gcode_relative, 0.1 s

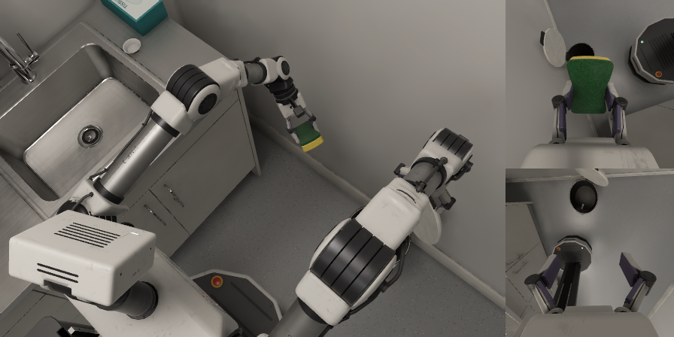R 614 -265 1085, 0 0 -100, 0 -100 0, 96. L 661 96 875, -11 -59 -80, -90 40 -17, 49. Camera 177 -295 2064, 23 34 -91, 66 -74 -11

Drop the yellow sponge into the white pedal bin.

T2 G91 G1 X3.1 Y-19.4 Z-12.8 A-1.7 B1.3 C2.6 S47.0
